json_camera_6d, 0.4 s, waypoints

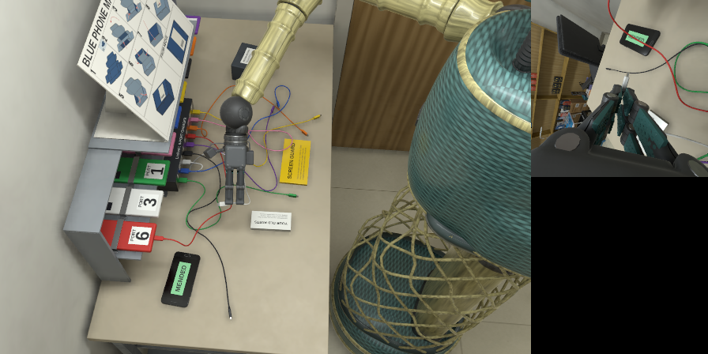R -84 57 1405, -3 98 18, -5 -18 98, 6. Base. Camera 1396, 0 -52 -85
{"arm": {"position": [-0.084, 0.057, 1.405], "rotation": [-0.998, -0.020, -0.058, -0.053, -0.179, 0.982], "gripper": 0.006}, "base": [0.000, 0.000, 0.000]}

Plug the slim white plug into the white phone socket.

{"arm": {"position": [-0.112, 0.066, 1.402], "rotation": [-0.993, -0.110, 0.033, 0.002, 0.269, 0.963], "gripper": 0.000}, "base": [0.000, 0.000, 0.000]}
